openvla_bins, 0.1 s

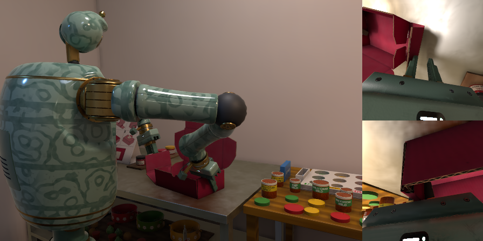R 117 249 1120, 38 80 46, -69 -8 72, 9. L -119 167 1336, 30 94 -15, -63 32 71, 26. Base. Camera 1273, -4 -99 -12

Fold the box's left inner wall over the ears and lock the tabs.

128 128 128 128 128 128 10 131 127 125 127 128 127 60 128 128 128
